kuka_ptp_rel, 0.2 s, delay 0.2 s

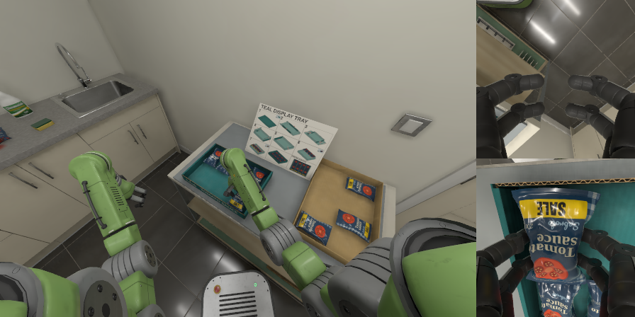R joints -23 -3 53 57 107 156 83, 464 -57 57, -11 -14 -98, 62 76 -18, 48, tips 18 -34 147, 18 31 147, -18 31 147, -18 -29 148. L joints 29 -14 71 62 105 165 -14, 435 395 134, 0 0 -100, 0 100 0, 24, tips 19 20 131, 18 -20 131, -18 -20 131, -18 19 130. Torso joints 763. Base. Camera 111 -6 756, 65 -6 -76, -9 -100 0

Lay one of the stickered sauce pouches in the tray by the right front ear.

R: PTP_REL {A1 -0.09, A2 0.59, A3 -1.55, A4 0.53, A5 0.93, A6 -1.06, A7 1.03}
R: GRIP(33.2)
L: PTP_REL {A1 -0.01, A2 0.04, A3 -0.05, A4 0.00, A5 0.01, A6 -0.01, A7 0.02}
L: GRIP(23.9)
